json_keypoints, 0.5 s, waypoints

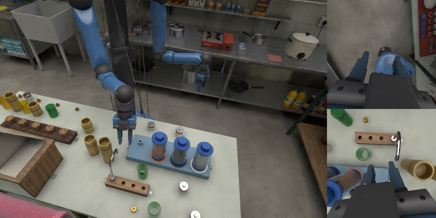R 660 -218 218, 35 -19 -92, -45 -89 1, 33. L 341 451 92, 8 3 -100, 43 -90 0, 56. Base. Camera 1162 -319 925, -62 35 -70, 44 89 6
{"right": {"points": [617.8, -195.4, 327.6, 672.1, -194.2, 217.4, 648.3, -241.4, 217.8]}, "left": {"points": [331.3, 446.9, 211.4, 357.3, 416.9, 92.0, 324.8, 485.3, 91.8]}, "base": [0.0, 0.0, 0.000]}

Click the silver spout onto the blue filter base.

{"right": {"points": [674.5, -278.7, 328.8, 733.9, -294.1, 222.3, 700.3, -334.9, 222.5]}, "left": {"points": [331.4, 447.0, 211.4, 357.4, 417.0, 91.9, 324.9, 485.4, 91.7]}, "base": [0.2, 0.1, 0.000]}
